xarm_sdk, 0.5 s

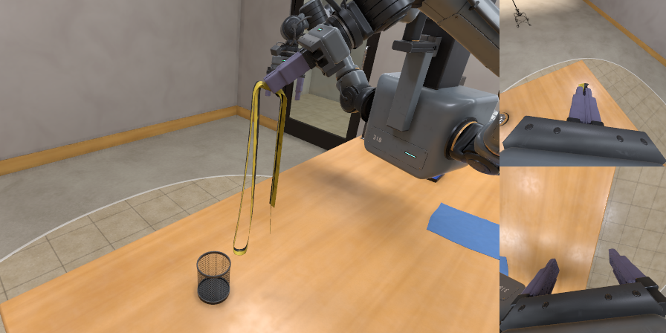R 368 -274 373, 15 16 -98, 62 -79 -3, 94. L 680 139 536, 72 -31 -63, -41 -91 -3, 3. Base. Camera 984 602 669, -44 -76 -48, -88 47 6
right.set_servo_cartesian([368.4, -273.8, 373.2, -178.2, -12.5, 37.6])
right.set_gripper_position(850)
left.set_servo_cartesian([679.7, 138.6, 536.2, -177.5, -51.1, -26.2])
left.set_gripper_position(26)
base.move(0.0, 0.0, 0.0)

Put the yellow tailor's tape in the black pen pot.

right.set_servo_cartesian([368.3, -273.9, 373.2, -178.1, -12.6, 37.6])
left.set_servo_cartesian([730.1, 102.3, 543.4, -179.2, -53.9, -21.3])
left.set_gripper_position(0)
base.move(-0.1, 0.1, 0.0)
